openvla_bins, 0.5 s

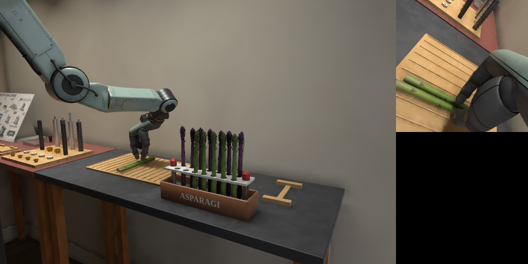R -232 95 1153, -3 98 20, -78 -15 61, 3, tips 19 40 149, 22 72 151, 8 52 90, -13 48 80. Base. Camera 354, 0 -98 -18

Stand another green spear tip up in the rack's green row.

128 138 133 127 128 128 8 128 128 128 128 128 128 128 128 128 128 128 128 128 128 128
